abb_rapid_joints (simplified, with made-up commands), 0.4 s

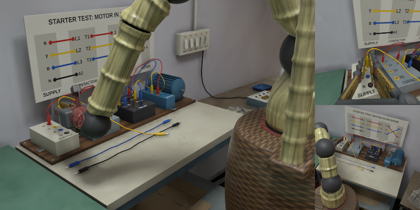R joints -40 24 64 67 -120 66 -22, 703 284 149, 96 -23 -18, -23 -97 0, 11. Torso joints 303. Base. Camera -239 847 561, 63 -69 -35, -74 -67 -1
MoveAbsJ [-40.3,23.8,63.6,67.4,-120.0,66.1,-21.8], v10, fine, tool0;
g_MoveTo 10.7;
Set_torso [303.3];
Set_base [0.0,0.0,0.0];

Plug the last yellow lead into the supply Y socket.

MoveAbsJ [-35.4,29.3,65.2,62.2,-135.0,68.5,-16.3], v150, fine, tool0;
g_MoveTo 0.1;
